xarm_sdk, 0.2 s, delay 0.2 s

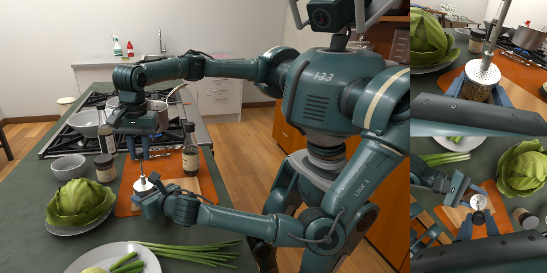R 577 -74 171, 0 -1 -100, 91 -42 1, 25. L 580 -81 33, 37 -87 -31, -92 -39 1, 55. Base. Camera 628 543 513, -33 -84 -44, -93 37 -1
right.set_servo_cartesian([577.4, -74.2, 170.6, 179.5, 0.6, 65.5])
right.set_gripper_position(196)
left.set_servo_cartesian([580.4, -81.4, 33.4, 179.0, -71.7, -66.0])
left.set_gripper_position(422)
base.move(0.0, 0.0, 0.0)

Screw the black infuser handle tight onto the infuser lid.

right.set_servo_cartesian([577.7, -74.4, 170.6, 179.7, 0.1, 65.5])
right.set_gripper_position(281)
left.set_servo_cartesian([580.3, -81.7, 33.3, 179.2, -71.8, -66.1])
left.set_gripper_position(309)
base.move(-0.1, -0.1, 0.0)
